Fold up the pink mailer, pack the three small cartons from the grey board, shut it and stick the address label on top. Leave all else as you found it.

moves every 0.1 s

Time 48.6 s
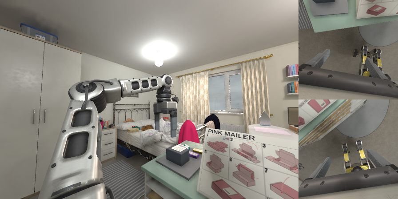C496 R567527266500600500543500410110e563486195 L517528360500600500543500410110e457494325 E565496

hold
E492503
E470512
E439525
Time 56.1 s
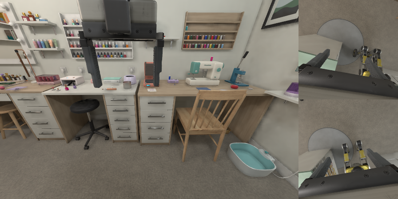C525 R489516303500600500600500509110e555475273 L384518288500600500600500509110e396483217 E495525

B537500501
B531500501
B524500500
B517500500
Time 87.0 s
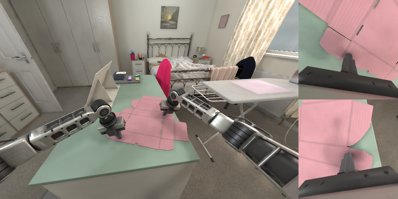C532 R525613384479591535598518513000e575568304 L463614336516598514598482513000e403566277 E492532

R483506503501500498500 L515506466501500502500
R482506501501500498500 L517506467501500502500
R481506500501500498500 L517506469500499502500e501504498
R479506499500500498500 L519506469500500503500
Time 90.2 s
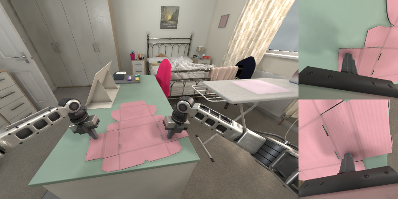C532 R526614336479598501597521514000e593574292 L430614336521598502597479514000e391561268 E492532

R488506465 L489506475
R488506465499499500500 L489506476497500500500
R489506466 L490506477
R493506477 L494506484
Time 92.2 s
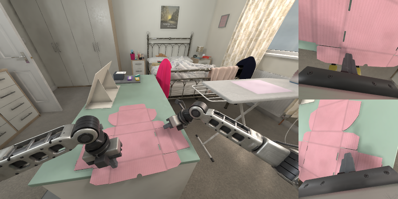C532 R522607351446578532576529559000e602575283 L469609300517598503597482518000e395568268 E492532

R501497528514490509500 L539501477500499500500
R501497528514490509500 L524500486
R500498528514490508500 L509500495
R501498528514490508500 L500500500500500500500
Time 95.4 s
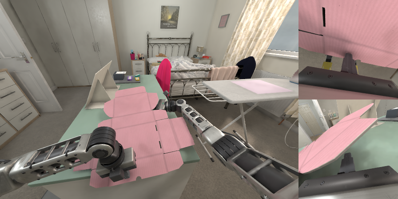C532 R495598383407526527528500596000e567580299 L480611294517598503597483519000e403573273 E492532

R500500500 L495489514508497496500
L493493521512496494500
L492494524514496494500
L492494525514496494500
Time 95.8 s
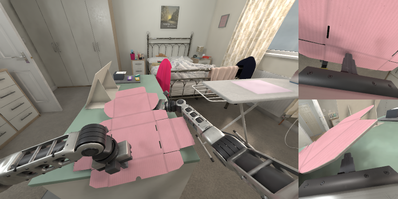C532 R495598383407526528529500596000e567580299 L478607301523595519594473521000e398571269 E492532

L492494525514495493500e484496485
L491494524514495493500
L491494523514496494500
L492493524514496494500
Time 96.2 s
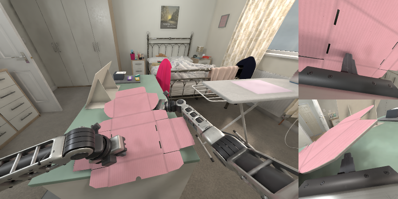C532 R495598383407526528529500596000e567580299 L474604312530587540589460520000e392570262 E492532

L492493525514495493500
L492498520512496494500
L496509510
L499517503502499499500
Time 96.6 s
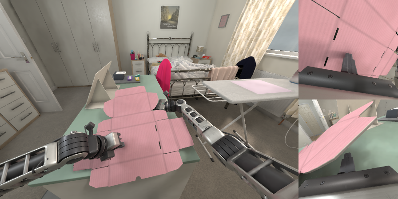C532 R495598383407526528529500596000e567580299 L471604320534577555585450517000e389571257 E492532

L500521499
L500523498
L499525498
L499524497
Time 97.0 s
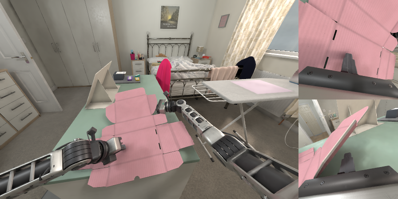C532 R495598383407525528528500596000e567580299 L471610321535575557584448516000e389575254 E492532

L498518497
hold
hold
R501491492500496500500
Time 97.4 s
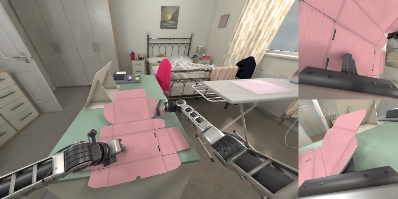C532 R495598383407525528528500596000e567580299 L471612321534575557584449516000e389575253 E492532

R502482483500492499500
R502478479500491499500
R502479479499490500500
R502483480499488500500 L501509496
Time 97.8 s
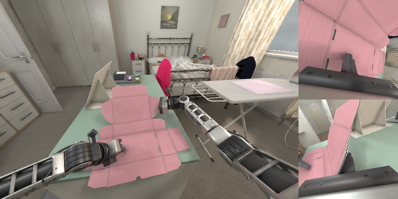C532 R496590375405526516516500599000e572580298 L471613321534575557584449516000e389575253 E492532

R502486481500487500500
R503488481500486500500
R503490481500486500500
R503492481500485500500
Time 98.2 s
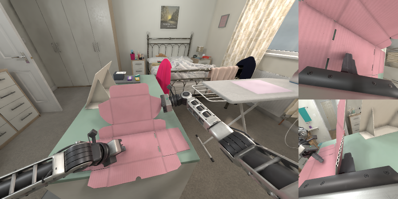C532 R498584367403526497497500600000e573577300 L471613321534575557584449516000e390575253 E492532

R503496480500485500500
R503498479500484500500e498489507
R503499479499484499500e497489506
R504504481499486499500
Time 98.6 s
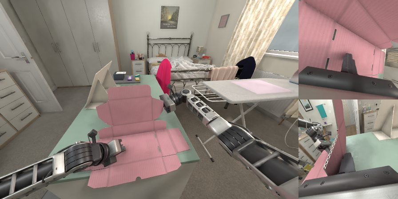C532 R500583358407525475474500597000e571573303 L471613321534575557584449516000e390575253 E492532

R503508482500488499500
R503510483500488500500
R504512483500488500500
R504517481500486500500
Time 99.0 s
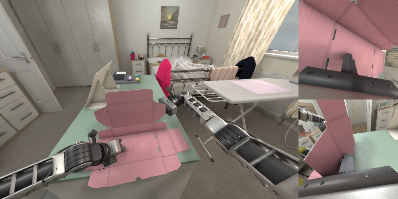C532 R501586350412525459457500590000e569572304 L471613321534575557584449516000e390575253 E492532

R504522479500485499500
R503520484502489495500
R502516490505494491500
R502513493507496490500
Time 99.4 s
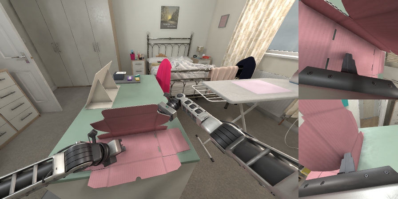C532 R502594344422532446443500582000e566572304 L471613321534575557584449516000e390575253 E492532

R501512494507497490500
R501508496504498494500
hold
R500503501500500499500
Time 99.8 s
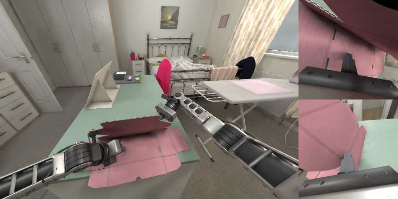C532 R503597342427541446440499580000e568572304 L471613321534575557584449516000e390575253 E492532

hold
R500502501
R499502500501501498500
R494505499503504494500
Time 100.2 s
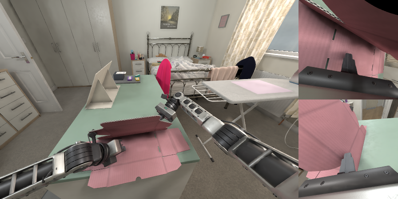C532 R503597342427543446440500580000e568572304 L471613321534575557584449516000e390575253 E492532

R487508498506507489500
R483508497508508487500
R480510497509508487500
R482508496508508487500
